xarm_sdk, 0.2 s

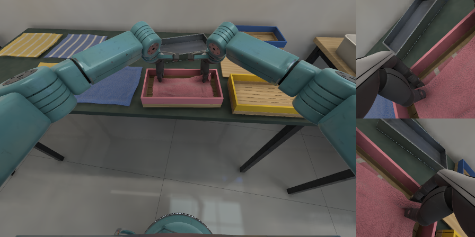R 691 -109 49, -9 0 -100, 100 -1 -9, 3, tips 16 33 124, 21 51 125, 4 51 125. L 692 75 49, -8 0 -100, -100 1 8, 4, tips 14 -35 124, 20 -51 126, 4 -55 124. Base. Head 0 55. Camera 184 0 469, 58 0 -82, 0 -100 0
right.set_servo_cartesian([691.1, -108.5, 48.7, -175.0, 0.0, 89.3])
right.set_gripper_position(28)
right.move_thumb(15.7, 33.0, 124.0)
right.move_index(20.6, 51.1, 125.2)
right.move_middle(4.1, 51.2, 125.1)
left.set_servo_cartesian([692.3, 75.3, 49.2, 175.1, 0.0, -90.6])
left.set_gripper_position(31)
left.move_thumb(14.3, -34.6, 124.0)
left.move_index(20.0, -51.2, 125.8)
left.move_middle(4.0, -55.1, 124.1)
base.move(0.0, 0.0, 0.0)
head.move(0.1, 54.9)

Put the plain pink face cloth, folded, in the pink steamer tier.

right.set_servo_cartesian([692.1, -108.5, 48.8, -175.0, 0.0, 89.3])
right.set_gripper_position(217)
right.move_thumb(14.7, 26.0, 124.0)
right.move_index(20.6, 67.1, 126.2)
right.move_middle(4.1, 67.2, 125.1)
left.set_servo_cartesian([692.6, 75.4, 48.8, 175.0, 0.0, -90.6])
left.set_gripper_position(209)
left.move_thumb(15.3, -25.6, 124.0)
left.move_index(21.0, -68.2, 125.8)
left.move_middle(4.0, -65.1, 124.1)
